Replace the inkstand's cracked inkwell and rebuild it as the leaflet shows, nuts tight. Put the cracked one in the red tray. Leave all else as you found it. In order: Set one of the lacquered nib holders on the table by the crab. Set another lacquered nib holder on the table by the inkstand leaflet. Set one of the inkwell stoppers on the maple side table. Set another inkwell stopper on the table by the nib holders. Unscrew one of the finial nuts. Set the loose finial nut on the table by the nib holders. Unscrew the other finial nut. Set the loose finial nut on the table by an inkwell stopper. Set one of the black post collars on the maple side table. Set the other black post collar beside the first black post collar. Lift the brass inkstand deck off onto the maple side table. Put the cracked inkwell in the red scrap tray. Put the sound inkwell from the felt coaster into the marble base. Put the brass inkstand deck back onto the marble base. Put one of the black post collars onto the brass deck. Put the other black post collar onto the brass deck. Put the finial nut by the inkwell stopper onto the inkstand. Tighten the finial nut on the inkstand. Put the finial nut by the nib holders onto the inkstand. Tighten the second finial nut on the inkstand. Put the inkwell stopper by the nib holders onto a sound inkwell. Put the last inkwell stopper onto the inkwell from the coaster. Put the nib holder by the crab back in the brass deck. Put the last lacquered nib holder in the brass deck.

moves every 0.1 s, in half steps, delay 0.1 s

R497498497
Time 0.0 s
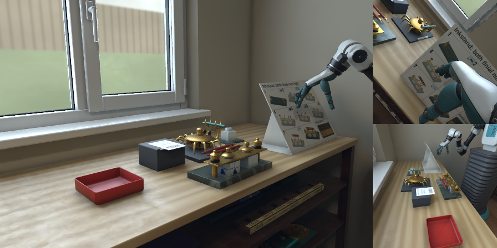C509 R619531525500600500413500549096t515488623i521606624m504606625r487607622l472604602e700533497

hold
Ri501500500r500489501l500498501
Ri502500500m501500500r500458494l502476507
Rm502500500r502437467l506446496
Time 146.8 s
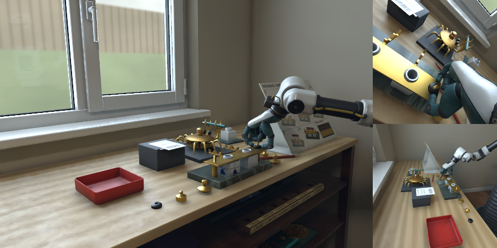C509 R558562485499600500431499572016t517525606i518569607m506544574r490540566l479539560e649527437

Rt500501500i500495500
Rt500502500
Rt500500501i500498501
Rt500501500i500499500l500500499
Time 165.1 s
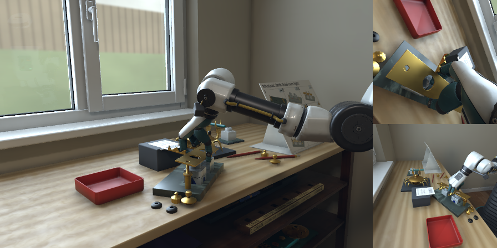C509 R509558448525596514412516545028t514522624i523565624m507564624r490543556l478542551e586526397

R507500511512500499500i500499500
R504496507510500497500t499512497i500494499m500496499
R502498506508502498500t498509498
R501498504508502498500t498507499i500495500m500498500
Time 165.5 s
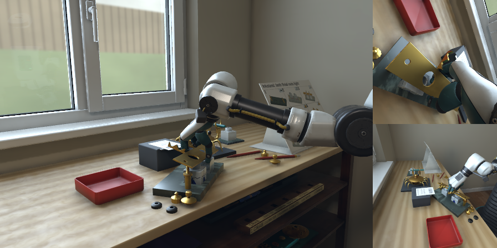C509 R510560450525595520413513547023t514527623i524566624m507562623r490543556l478542551e588528396

R500500500508500498500t498505499i500499501m500501501
R502500499508500498500t499503499i500501501m500503501r500499501l501500501
R502504499506500498500t500502499r500499502l501499502
Rt501502500r500499503l501499502
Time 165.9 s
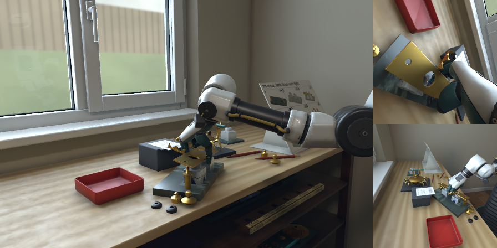C509 R510560451527593524413513548025t513525624i524567625m507563624r490543556l478542551e587528395

Rt501501500m499501500r500499503l500499503
Rr500499503
Rt501501500i499500500m500501501r500499503l500499503
Rl501499502
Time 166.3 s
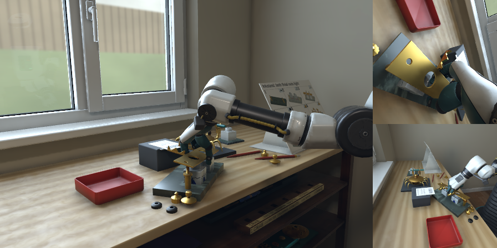C509 R510561451527593525413513548027t513524624i524567626m506565624r490541560l478540555e587528394

Rr500500502l501499502
R503496497t501501500i500499500r500500502
R505496497l500500501
R507496494
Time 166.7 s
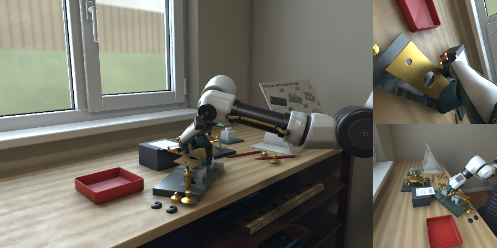C509 R510561451527593525413513548028t514524624i524568626m507565625r490541563l479539557e588528394

Rt500501500l500500501
R503494497
R503494497
R503496497r500499501
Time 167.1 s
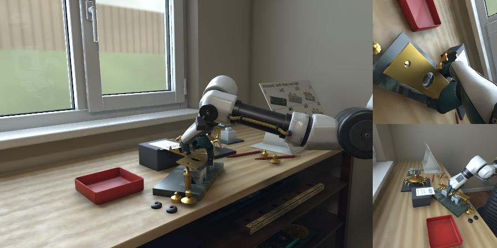C509 R510561450527593525413513548029t514523624i524568626m507566625r490541564l478539558e588529394

R503496497
R505496497
hold
Rt501501500
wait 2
R499496498
R498494499
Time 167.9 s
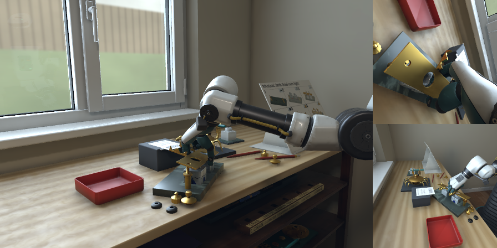C509 R511561450527593525413513548029t515524624i524569626m507566626r490540564l478539558e589529394

R498496499499500498500
R499498498498500494500
R500500500497500490500
R500502500497500490500
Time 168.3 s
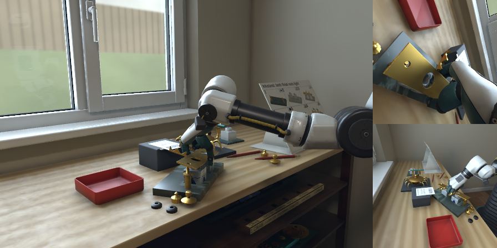C509 R510561450529592525413514548029t515523624i524568626m507566626r490540564l478539558e587528394

R500504500495500489500
R502506499495500489500
R502502499497500488500
R504502499497500490500
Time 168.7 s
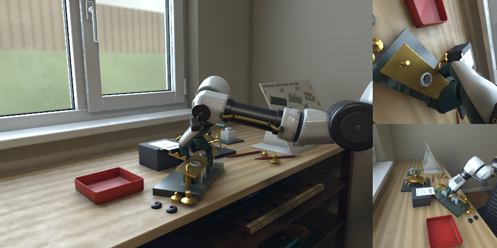C509 R511563451536591522415523547029t515523625i524568626m507565625r490540564l478539558e584525396

R501500498
R502498499499500498500
R501496498
hold
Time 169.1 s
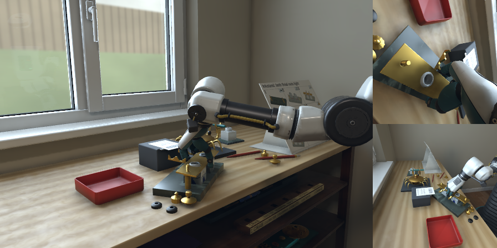C509 R511564451541589521416528547029t515523625i524568626m507565625r490540564l478539558e583523397

R501496498
R501498498t500501500i500499500
Rt501500500i500499500
Rt500498500i500502500m500502500
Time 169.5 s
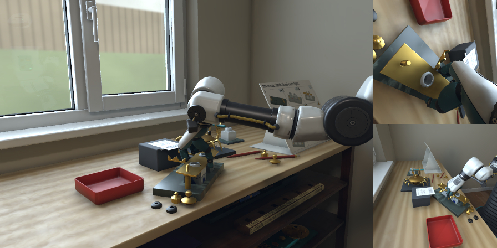C509 R511564451541589521416528547029t515522625i524569626m507565625r490540564l478539558e582523396

Rt500495500i500504500m500505500
Rt500490500i500511500m500513500
Rt500493500i499511499m500514500r500500501l500500501
Rt500497500i499507499m500508500
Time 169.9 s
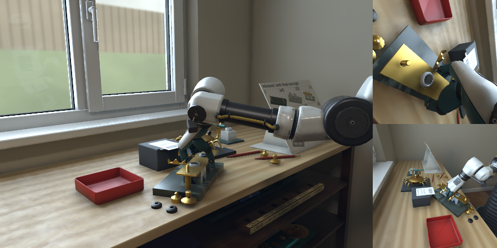C509 R511564451541589521416527547046t515515625i524577626m507575626r490540564l478539558e582523397

Ri500501500r500500501
hold
Ri500498500
R498494501t500490500i500509500m500509500
R492490502l501500501
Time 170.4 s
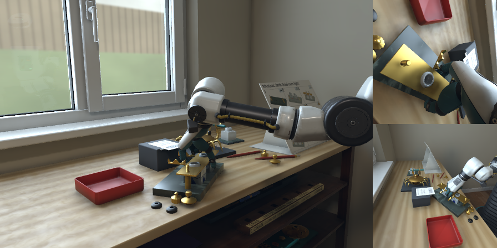C509 R511564451541589521416527547051t515514625i524580626m507580626r490540566l478539559e583523396

R488488503
R490490501
R496492499
hold
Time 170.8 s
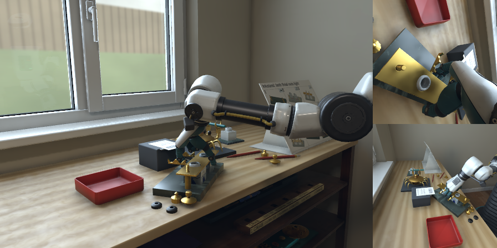C509 R509563452541589521416527547070t515504625i524589626m507589626r490540566l479539560e581521397

R501486498499500504500
R504476499494498510500
R505466503491494515500
R505464503490494517500
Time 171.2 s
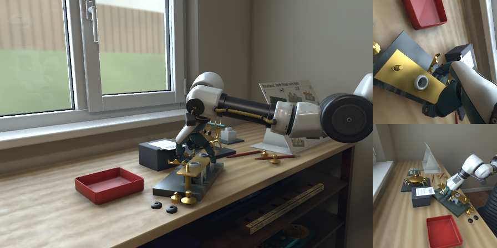C509 R509560452537591519415525546070t515504625i524589626m507589626r490540566l479539560e581521398

R503464503489494520500
R504466507489494520500
R510468514487494522500
R517470525486494524500
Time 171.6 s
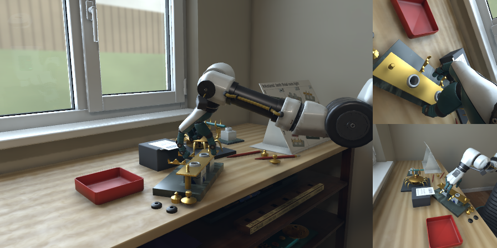C509 R509554453524596513410517540070t515504625i524589626m507589626r490540566l479539560e586524401

R522474536484494527500
R521474542484492527500
R523478550486492524500
R525484564490494517500
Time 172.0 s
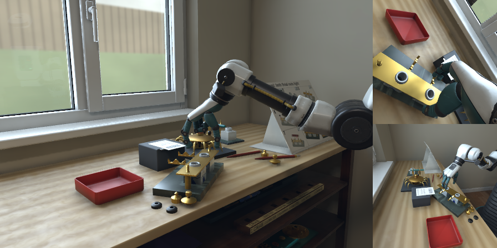C509 R512550460506600504406504534070t515504625i524589626m507589626r490540566l479539560e595528411

R527492572
R526498568497500503500
R519498549
R510496524
